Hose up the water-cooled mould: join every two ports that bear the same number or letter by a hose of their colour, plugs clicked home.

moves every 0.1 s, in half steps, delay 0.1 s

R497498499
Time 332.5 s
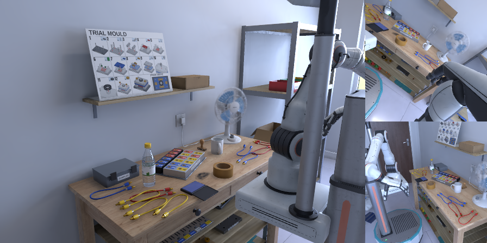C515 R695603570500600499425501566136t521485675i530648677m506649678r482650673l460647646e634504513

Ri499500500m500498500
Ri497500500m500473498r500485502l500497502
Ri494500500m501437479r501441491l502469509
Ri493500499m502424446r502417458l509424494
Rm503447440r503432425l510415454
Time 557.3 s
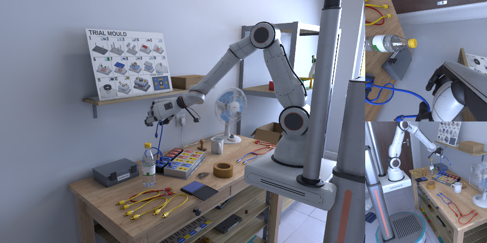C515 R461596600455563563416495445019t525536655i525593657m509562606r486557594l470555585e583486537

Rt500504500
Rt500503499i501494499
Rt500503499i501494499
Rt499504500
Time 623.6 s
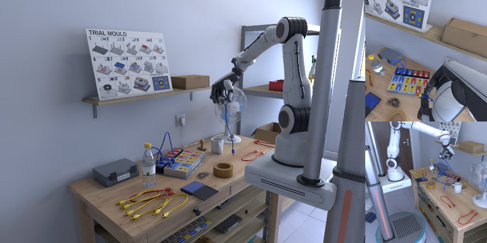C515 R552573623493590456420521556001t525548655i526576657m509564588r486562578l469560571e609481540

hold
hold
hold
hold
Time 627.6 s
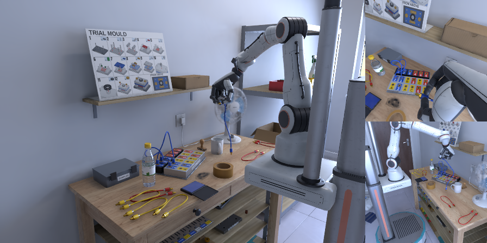C515 R552573623493590456420521556001t525548655i527576658m509564588r486562579l469560571e609481540

hold
hold
hold
hold
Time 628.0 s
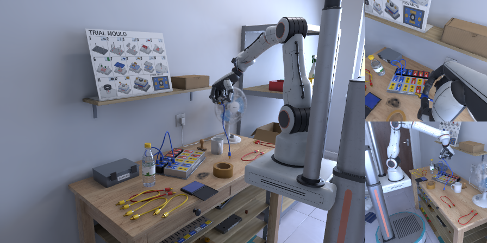C515 R552573623493590456420521556001t525548655i530576658m509564589r486562579l469560572e609481540

hold
hold
hold
hold
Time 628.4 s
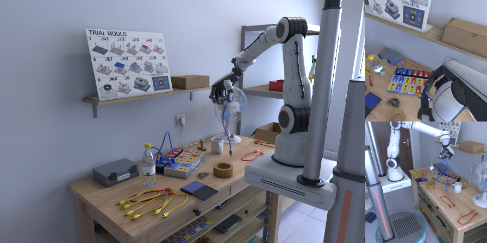C515 R552573623493590456420521556001t525548655i530576658m509564589r486562579l469560572e609481540

hold
hold
hold
hold
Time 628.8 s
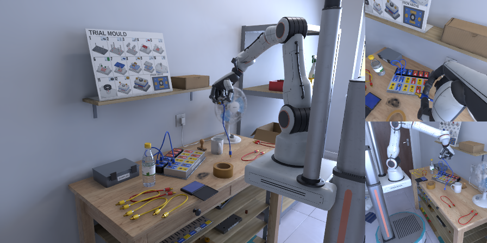C515 R552573623493590456420521556001t525548655i530576658m509564589r486562579l469560572e609481540

hold
hold
Rt503516492
hold
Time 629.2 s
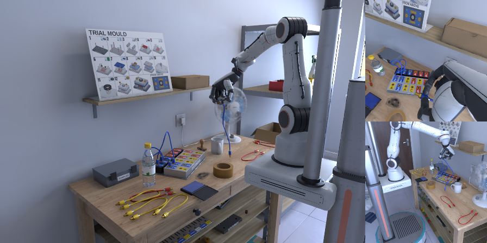C515 R552573623493590456420521556001t525548655i530576658m509564589r486562579l469560572e609481540

hold
hold
hold
hold
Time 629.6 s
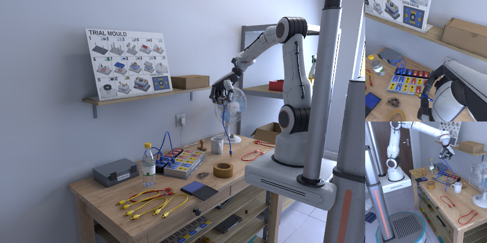C515 R552573623493590456420521556001t525548655i530576658m509564589r486562579l469560572e609481540

hold
hold
hold
Rt504517491
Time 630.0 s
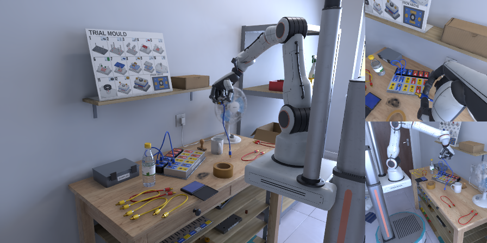C515 R552573623493590456420521556001t525548655i530576658m509564589r486562579l469560572e609481540

hold
hold
hold
R498462496505494504500
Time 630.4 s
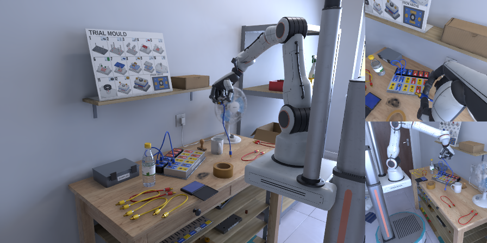C515 R552573623493590456420521556001t526548655i530576658m509564589r486562579l469560572e609481540

R494426494510486506500
R492420493516480509500t504520489i500482489
R488436491520476512500t504523488i501480487
R486452492521474513500t505526485i502477485
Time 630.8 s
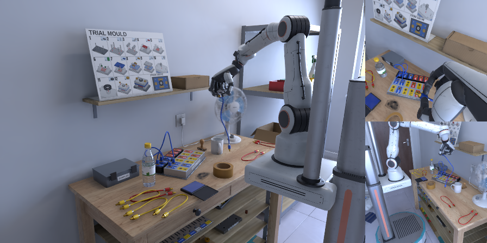C515 R550562623493592463414513550001t526548655i529576658m509564589r486562579l469560572e610480536

R486462492521474513500t505529483i505476483
R489472492519474514500t505532481i506473482
R489480492519474514500t505533480i507472481
R487484493518474513500
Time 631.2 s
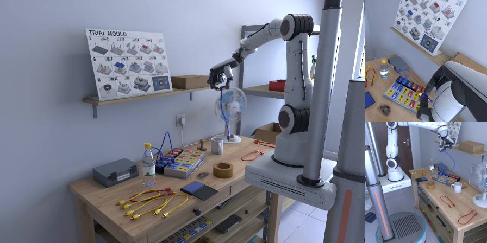C515 R547554622489597477405497532001t527548655i526576657m509564589r486562579l469560572e611479532

R486488492521474513500
R489492492521474513500
R491494491519474514500
R489498492518474513500
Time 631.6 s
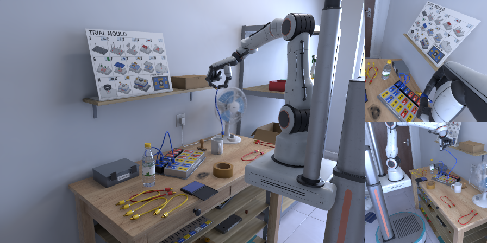C515 R544551622483598490402484511001t527548656i526576658m509564589r486562579l469560572e611478530

R489500492520474512500
R488500491521474513500
R489498492521474513500
R489498492519474514500
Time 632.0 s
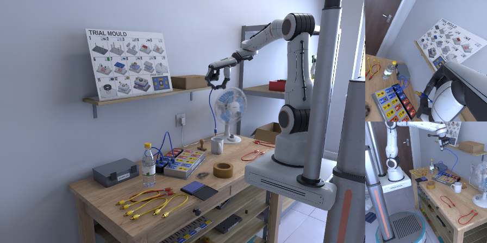C515 R540551621474597501404474488001t527548656i526576658m509564589r486562579l469560572e611478530

R489500492519474514500
R489500492520474512500
R489498492520474512500
R487498493519474514500t504533479i507472480
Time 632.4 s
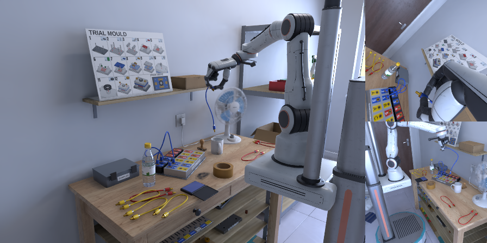C515 R537551620463592511412469464001t527548656i526576658m509564589r486562579l469560572e611479531

R489500492519474514500
R489500492520474512500
R488498491520474512500
R489498492521474513500
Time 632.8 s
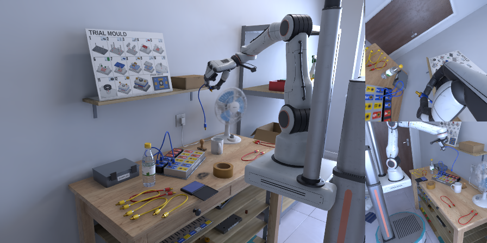C515 R534550619451586516425468443000t527548656i526576658m509564589r486562579l469560572e610479534

R489500492521474513500
R489502492518474513500
R489506492518474513500
R489512492521474513500
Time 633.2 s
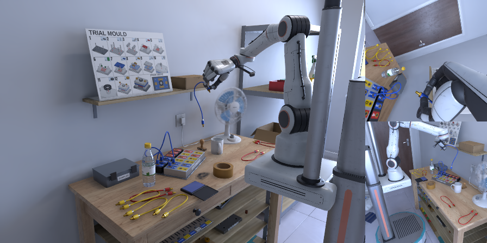C515 R530550617440577519441472424000t527548656i526576658m509564589r486562579l469560572e609480537

R488518491521472513500
R489528492520474512500t503533479
R488540495520474512500
R489558492521474513500
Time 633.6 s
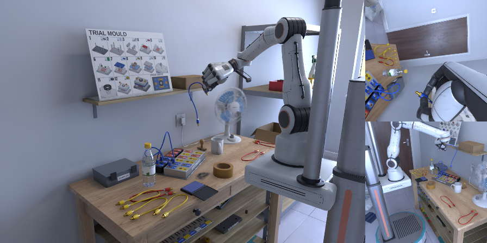C515 R527553616429568517460481410000t527548656i526576658m509564589r486562579l469560572e608481541

R490574494520476512500
R493584495516480507500
R495586496510486506500
R498574496506494503500
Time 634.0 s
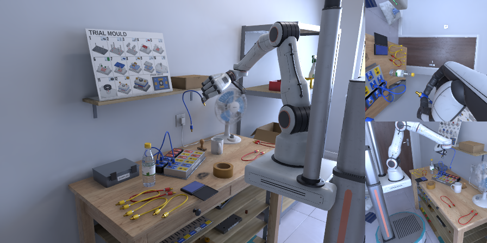C515 R524569614420559512479491403000t527548656i526576658m509564589r486562579l469560572e604485550

R501558497
R502544499
R504534498
R504518498
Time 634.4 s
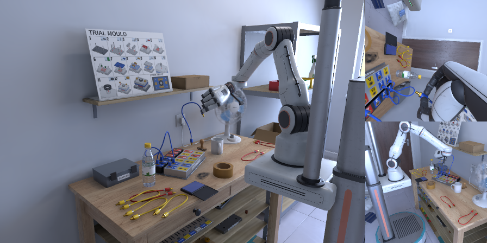C515 R523583614418557511482493402000t527548656i526576658m509564589r486562579l469560572e602488557

hold
hold
hold
hold
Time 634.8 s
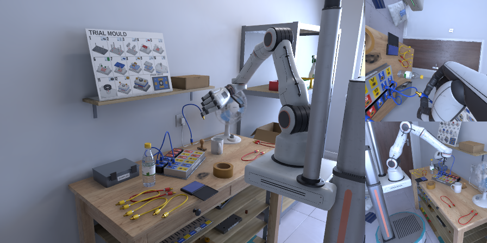C515 R524585614419557511482493402000t527548656i526576658m509564589r486562579l469560572e602489558

hold
Rt502533479
hold
hold
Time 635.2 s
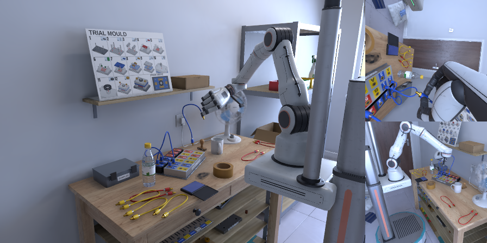C515 R524585614419557511482493402000t527548656i526576658m509564589r486562579l469560572e602488558

hold
hold
hold
hold
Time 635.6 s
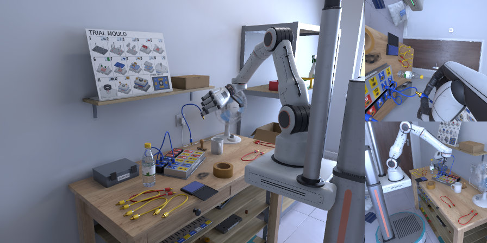C515 R524585614419557511482493402000t526548656i526576658m509564589r486562579l469560572e602488558

hold
hold
hold
hold
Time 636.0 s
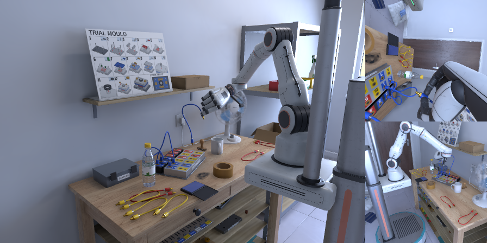C515 R524585614419557511482493402000t526548656i526576658m509564589r486562579l469560572e602488558

hold
hold
hold
hold
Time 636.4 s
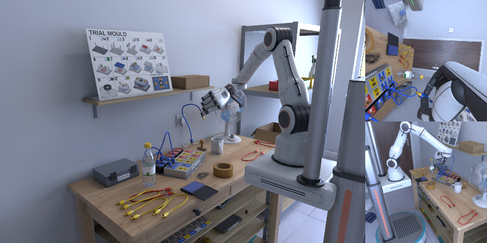C515 R524585614419557511482493402000t526548656i526576658m509564589r486562579l469560572e602488558

hold
hold
hold
hold
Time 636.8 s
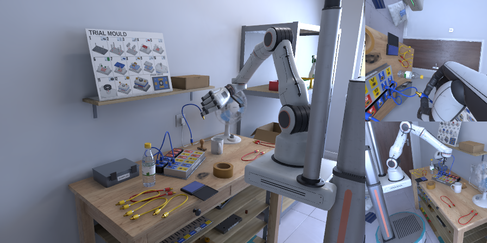C515 R524585614419557511482493402000t526548656i526576658m509564589r486562579l469560572e602488558

hold
hold
hold
hold
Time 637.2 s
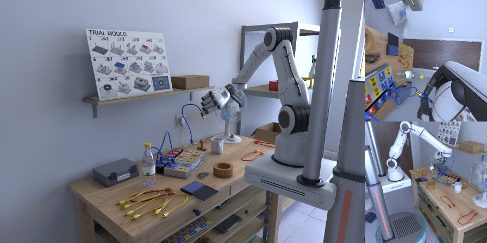C515 R524585614419557511482493402000t526548656i526576658m509564589r486562579l469560572e602488558

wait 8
Rt502533478
hold
hold
hold
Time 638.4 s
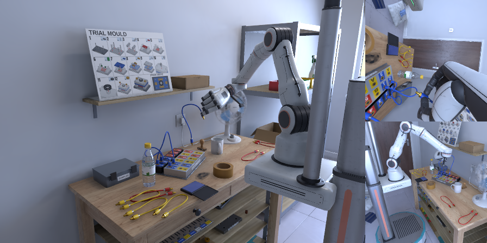C515 R524585614419557511482493402000t526548656i526576658m509564589r486562579l469560572e602488558

hold
hold
hold
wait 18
R497514490
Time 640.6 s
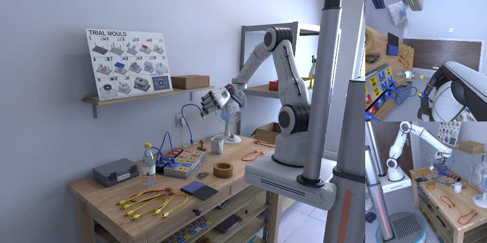C515 R524585614419557511482493402000t526549656i526576658m509564589r486562579l469560572e602488558

R493528479
R489540467
R485546460
R487556468
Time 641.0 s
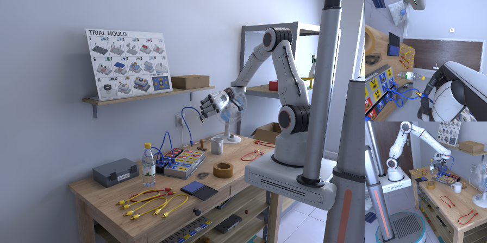C515 R522591610419557511482493402000t526549656i526576658m509564589r486562579l469560572e601489558

R489566481
R484570488
R473566488
R463564482
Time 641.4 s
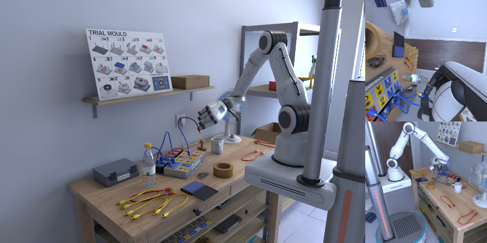C515 R517607605419557511482493402000t526549656i526576658m509564589r486562579l469560572e596494565

R455558481502500499500
R452552479
R452550479
R453552478
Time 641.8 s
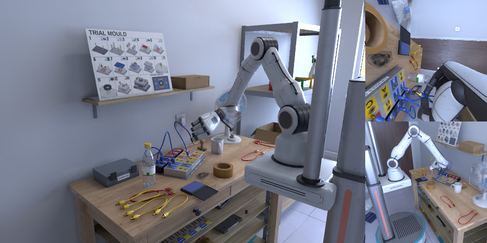C515 R508619601419557511482493402000t526549656i526576658m509564589r486562579l469560572e590499569

R454554479
R464552484
R470550487
R482544492
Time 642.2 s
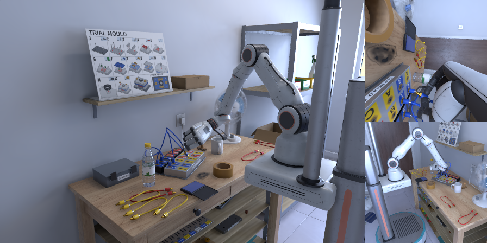C515 R498631597419557511482494402000t525549656i526576658m509564589r486562579l469560572e582506574

R490536494
R496530497
R499524498
hold
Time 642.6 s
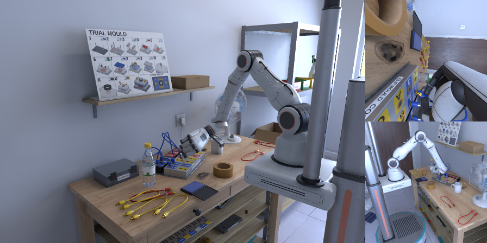C515 R495641596419557511482494402000t525549656i526576658m509564589r486562579l469560572e577513578

R502500499t501532478i506471480
hold
hold
hold
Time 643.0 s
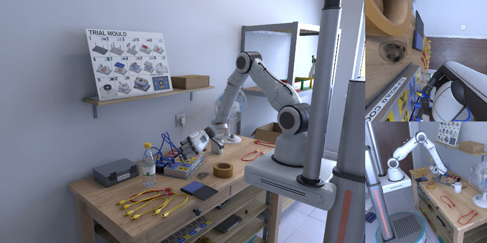C515 R495642596419557511482494402000t525549656i527576658m509564589r486562579l469560572e577514578

hold
hold
hold
R503504494504498500500
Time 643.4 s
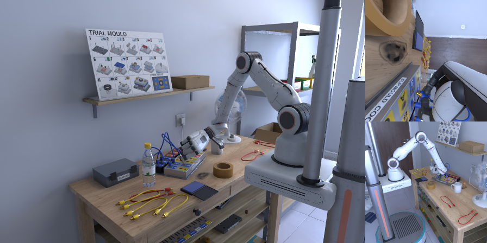C515 R495642596419557511482494402000t524549656i527576658m509564589r486562579l469560572e577514578

R505508488506496499500
R505510488
R504510495502500499500
R505510497
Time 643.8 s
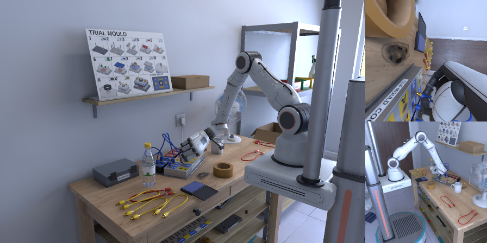C515 R495644594419557511484496401000t524549656i527576658m509564589r486562579l469560572e577514577

R506508499
R510506497
R511504496
R514504497
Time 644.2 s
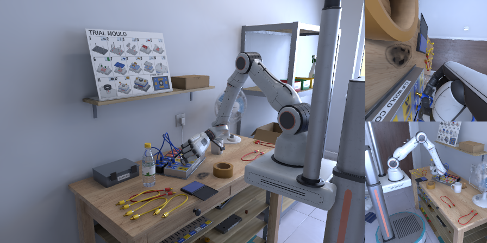C515 R496645594419557512484497401000t523549656i527577659m509564589r486562579l469560572e577514578

R516504496
R518504495t506531478i506470478
R519506497
hold
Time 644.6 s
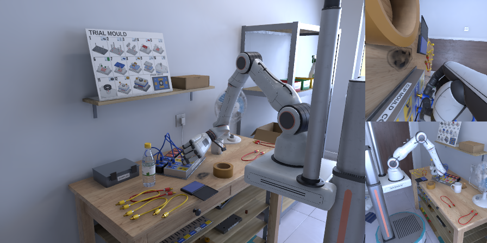C515 R498646593419557512484497401000t520550655i526577660m509564589r486562579l469560572e577514578

hold
hold
hold
Rt509530480
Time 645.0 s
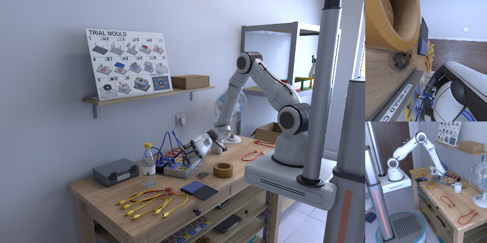C515 R499646593419557512484497401000t519551654i526578660m509564589r486562579l469560572e578514578

hold
hold
hold
hold
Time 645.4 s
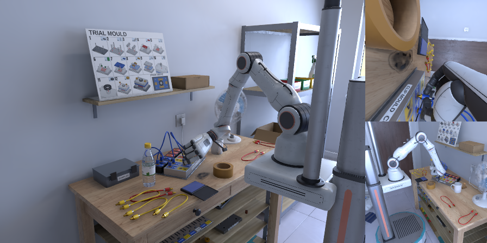C515 R499646593419557512484497401000t519551654i526578660m509564589r486562579l469560572e578514578

hold
R504504500
hold
R504508500t510530480i507469476
